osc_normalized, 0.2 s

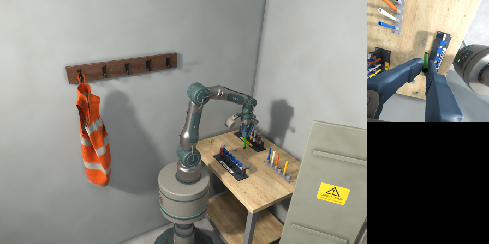R 450 48 273, 1 -1 -100, -99 -17 -1, 12. Base. Camera -385 -1270 1218, 25 84 -49, 96 -29 0

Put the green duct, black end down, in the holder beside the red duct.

[-0.236, 0.219, -0.090, 0.000, 0.000, 0.000, 0.80, 0.000, 0.000, 0.000]
